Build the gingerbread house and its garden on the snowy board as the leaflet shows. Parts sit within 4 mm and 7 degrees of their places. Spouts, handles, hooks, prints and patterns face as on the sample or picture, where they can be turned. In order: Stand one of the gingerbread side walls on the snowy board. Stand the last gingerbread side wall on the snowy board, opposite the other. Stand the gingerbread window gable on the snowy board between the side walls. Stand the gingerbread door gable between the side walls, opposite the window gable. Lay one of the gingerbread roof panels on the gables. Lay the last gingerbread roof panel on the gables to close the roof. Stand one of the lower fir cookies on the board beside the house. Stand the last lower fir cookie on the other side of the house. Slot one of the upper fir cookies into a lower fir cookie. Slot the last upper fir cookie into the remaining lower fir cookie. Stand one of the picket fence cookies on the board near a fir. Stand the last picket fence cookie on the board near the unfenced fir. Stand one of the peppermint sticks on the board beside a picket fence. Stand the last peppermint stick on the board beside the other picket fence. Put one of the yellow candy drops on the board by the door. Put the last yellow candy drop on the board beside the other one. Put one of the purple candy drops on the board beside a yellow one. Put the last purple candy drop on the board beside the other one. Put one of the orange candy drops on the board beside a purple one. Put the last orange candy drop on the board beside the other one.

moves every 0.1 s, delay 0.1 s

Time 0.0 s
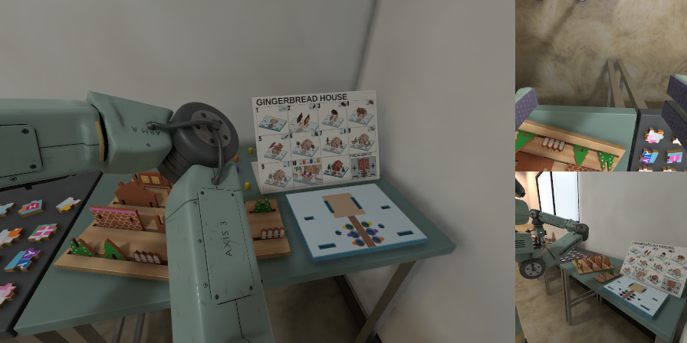C535 R419573263500600500402500478120e479540325

hold
R500497500
R500490500e500491500
R500483500e500482500
R500480499e500478500
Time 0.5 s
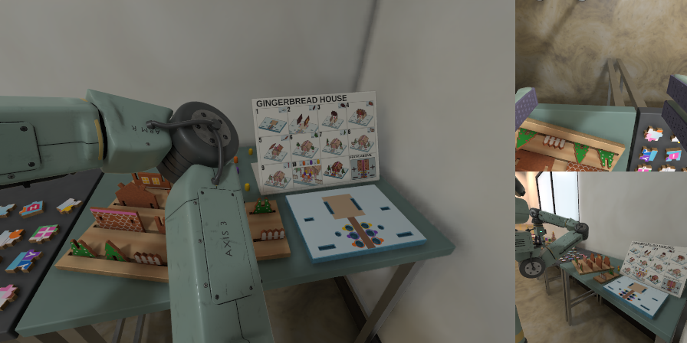C535 R419572263500600500402500478120e479541324

R500484500e500483501
R500491500e500490501
hold
hold
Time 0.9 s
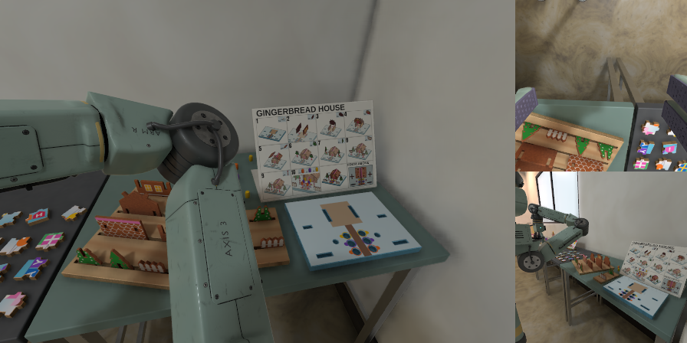C535 R419573263500600500402500478120e479540325

hold
hold
R502501507500502500460
R505504516500506500460
R510508529500512500460
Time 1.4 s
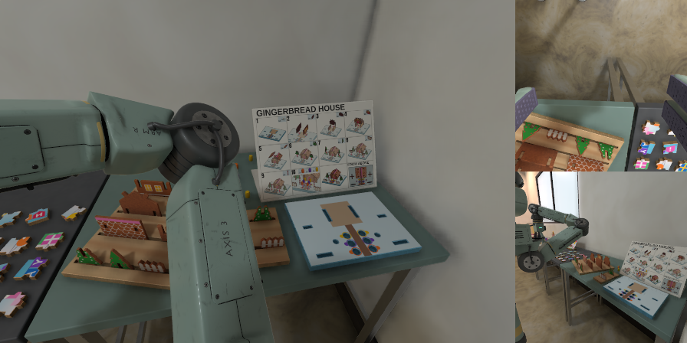C535 R419573264500600500402500479120e480541325

R514510540500518500460
R517512546500523500460
R517513548500526500460
R517513549501529500460
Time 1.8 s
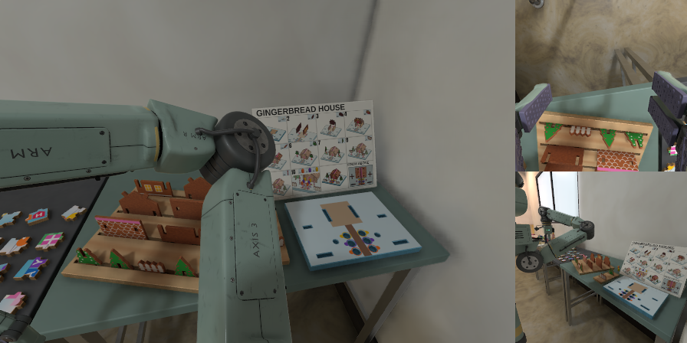C535 R425577280500600500400500504094e495546329

R517512548501530500460
R517512549500532499460
R516512549500533500460
R516513549501534500468
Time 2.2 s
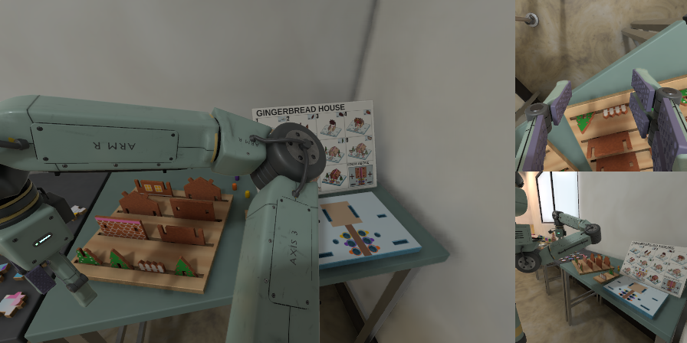C535 R432583301500600499412500547057e513550329

R517513549501533500500
R517512548501532500500
R517513549501533500500
R516513549501532500500
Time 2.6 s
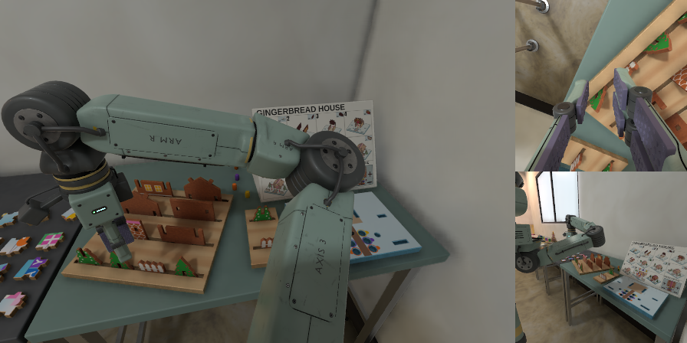C535 R440588322500600499445500584025e527552326

R516513548500529500500
R516516547500528500500
R515520544501525500500
R511524535501520499500
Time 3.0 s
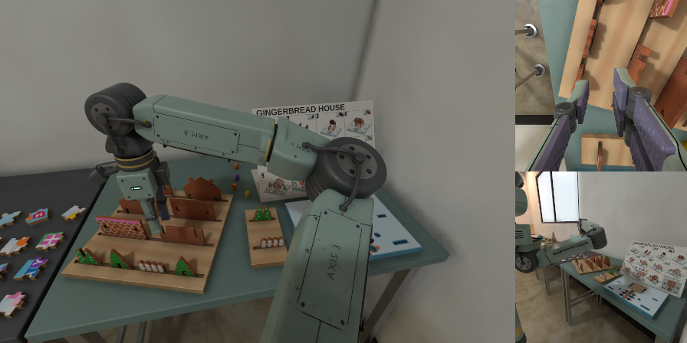C535 R447595343500600499488501599025e533553323

R507527524501515500500
R503522512501509500500
R501514504501504500500
R499507500
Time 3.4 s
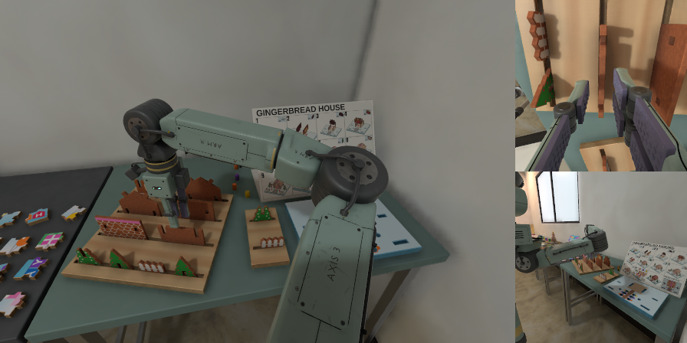C535 R451605354500600499512501599025e535557324

hold
hold
hold
R499505499
R499511499
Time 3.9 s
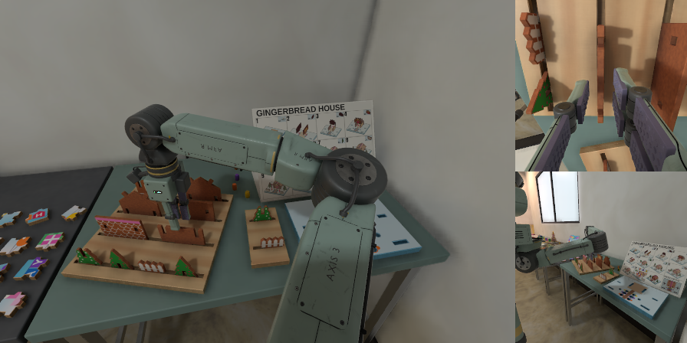C535 R451607354500600500513500599025e535558324

R499515500
R500516500501500500500
R500516500
R500516500
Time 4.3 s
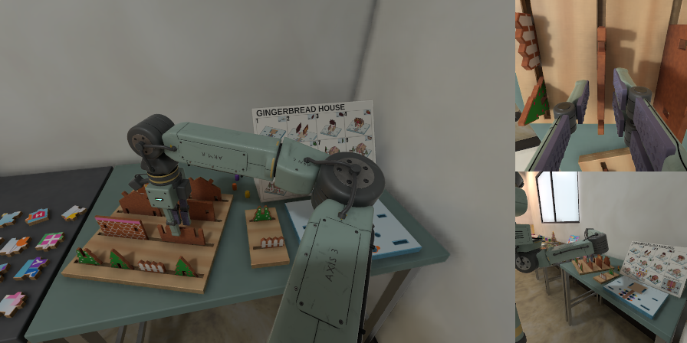C535 R451613354500600500513500599025e536560324

R500512500
R500507500
hold
hold
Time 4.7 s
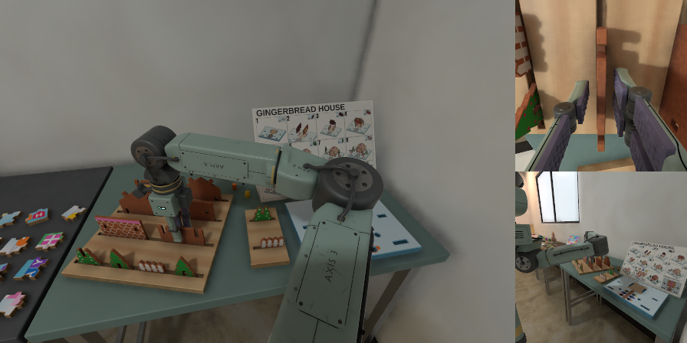C535 R451618354500600501513499599025e536563325

hold
R500500500500500500475
hold
hold
hold
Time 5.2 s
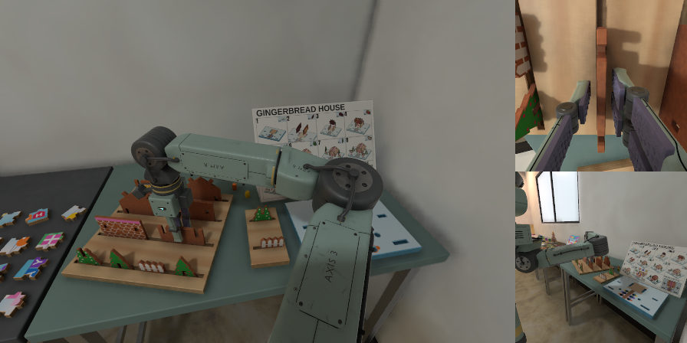C535 R451618354500600501513499599019e536563325

hold
hold
hold
hold
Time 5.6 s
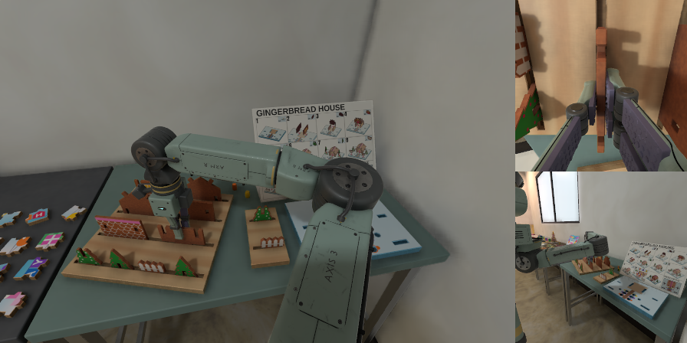C535 R451618354500600501513499599007e536563325

R500496500
R500488500
R504477500
R511465501
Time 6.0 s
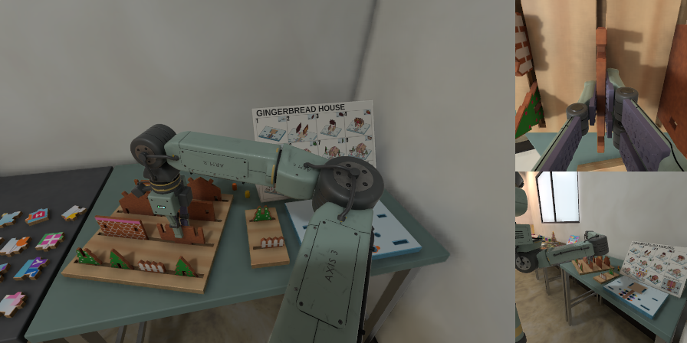C535 R451616354500600501513499599007e536562324

R524462503500502500500
R538470505500507500500
R549481507499511500500
R553490507499512500500
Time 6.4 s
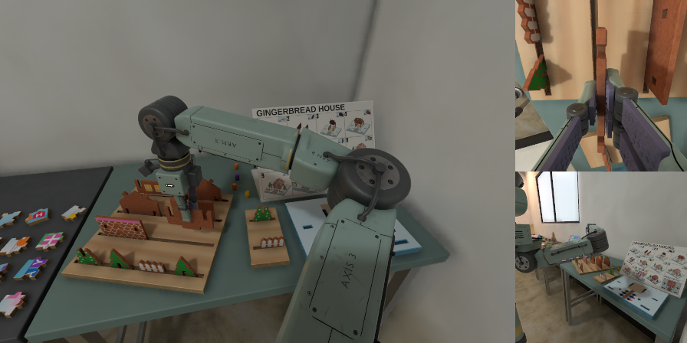C535 R461602355500600501517499598007e543555319

R554495507500514500500
R555498507500516499500
R554499508500516499500
R554501509500516500500
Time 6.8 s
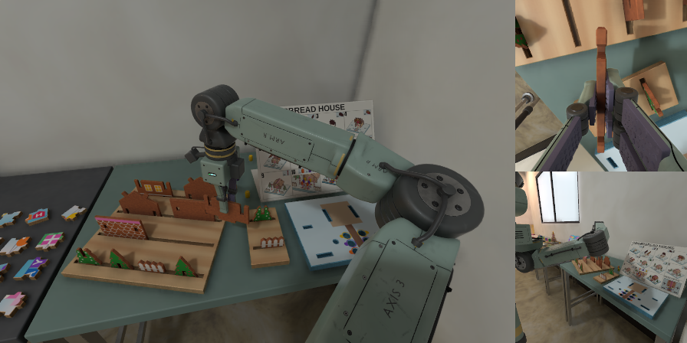C535 R484599358500600501538499593007e557555307

R554501509500518500500
R554501510499518499500
R553501511500518499500
R553502511500519500500
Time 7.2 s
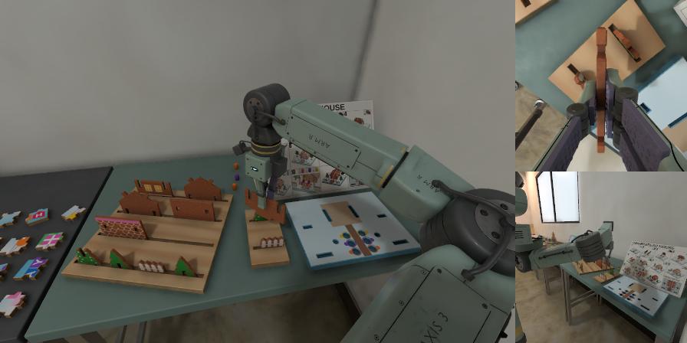C535 R508599362500600500560500580007e567556296

R554503512500519500500
R553503514500518499500
R552503515500517499500
R551503516500517499500
